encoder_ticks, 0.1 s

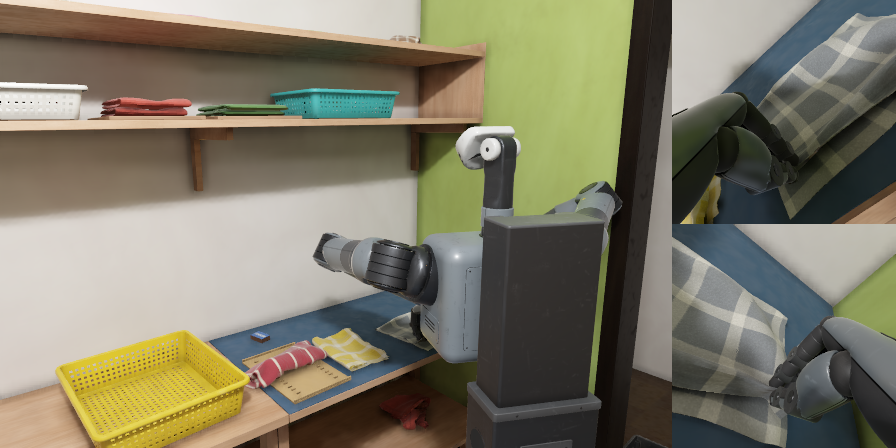R joints 98 71 -119 105 -130 23 -111, 571 -190 33, 10 2 -99, 95 31 10, 0, tips 16 37 124, 24 51 125, 6 50 125, -13 48 121. L joints 79 36 -103 128 37 -100 139, 435 2 32, 9 4 -99, -92 -39 -10, 0, tips 15 -37 125, 24 -50 125, 6 -49 125, -13 -47 121. Torso joints 607. Base. Camera -868 504 663, 96 -17 -20, -18 -98 -2
3166,2860,689,3247,569,2305,782,0,16,37,124,24,51,125,6,50,125,-13,48,121,2951,2453,878,3502,2467,907,3631,0,15,-37,125,24,-50,125,6,-49,125,-13,-47,121,607,0,0,2048

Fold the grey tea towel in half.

3164,2867,691,3255,562,2308,784,0,17,38,121,24,56,124,6,58,124,-14,62,123,2950,2449,878,3504,2468,902,3634,0,18,-39,122,25,-57,125,6,-58,125,-14,-62,122,607,0,0,2048
